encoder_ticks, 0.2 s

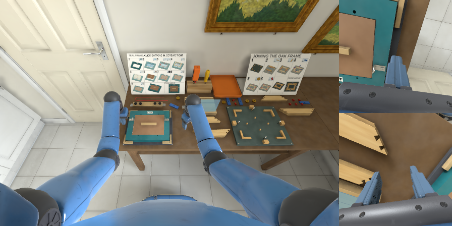R joints -11 25 70 0 -95 -26, 575 -121 60, 0 -1 -100, -59 80 0, 58. L joints 8 26 71 0 -97 -8, 585 287 73, 0 0 -100, 0 100 0, 0. Torso joints 713. Base. Head 0 55. Camera 102 0 858, 57 0 -82, 0 -100 0
1923,2329,2847,2044,965,1758,58,2140,2340,2855,2048,949,1958,0,713,0,0,2048,2047,2673

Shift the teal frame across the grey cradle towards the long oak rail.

1870,2368,2793,2050,983,1999,58,2140,2340,2856,2049,949,1958,0,713,0,0,2048,2046,2674
